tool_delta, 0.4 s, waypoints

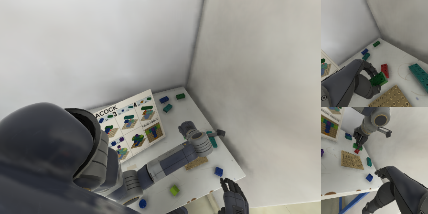R 245 633 63, 10 94 33, 26 -34 90, 96, tips 15 -12 123, 21 106 124, 4 106 125, -13 107 122, -28 104 102. L 154 635 343, 11 98 14, 24 11 -96, 26, tips 15 -26 124, 23 -67 125, 6 -67 125, -10 -42 56, -22 -41 51. Base. Head 33 50. Camera 711, 0 77 64, 100 0 0

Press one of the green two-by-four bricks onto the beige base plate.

R500500500500500500500t500500500 L489548513490485488485t502474492i498513497m499511496r500500500l500500500 B500500500
